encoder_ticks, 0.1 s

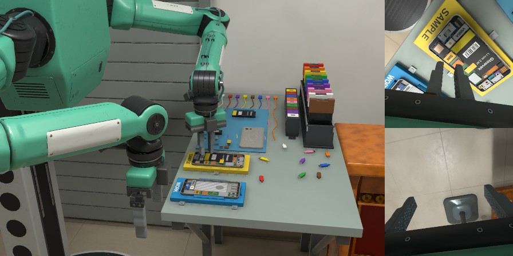R joints 63 79 -79 132 -104 82 -127, 395 -360 149, 0 0 -100, 0 100 0, 110. L joints 76 33 -104 117 69 -77 31, 438 88 65, 0 -1 -100, 85 53 0, 18. Torso joints 692. Base. Camera 626 -1062 666, -18 89 -41, 98 18 -3
2768,2950,1153,3547,870,2983,601,110,2913,2419,869,3382,2836,1174,2396,18,692,0,0,2048

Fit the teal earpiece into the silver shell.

2768,2951,1154,3547,870,2983,601,110,2899,2535,876,3434,2816,1177,2480,18,692,0,0,2048
